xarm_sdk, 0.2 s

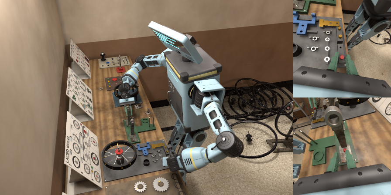R 381 -127 63, 0 75 -66, 100 -1 -1, 22. L 212 336 34, -18 -67 -72, -96 27 0, 23. Base. Camera 572 1213 1166, -19 -79 -58, -97 24 -1
right.set_servo_cartesian([380.6, -126.8, 62.8, -179.3, -48.5, 89.1])
right.set_gripper_position(168)
left.set_servo_cartesian([212.0, 336.1, 33.8, -179.8, -43.6, -105.6])
left.set_gripper_position(177)
base.move(0.0, 0.0, 0.0)

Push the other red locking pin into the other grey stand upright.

right.set_servo_cartesian([380.6, -126.8, 62.6, -179.2, -48.4, 89.1])
left.set_servo_cartesian([212.1, 336.1, 33.7, -179.7, -43.6, -105.6])
left.set_gripper_position(21)
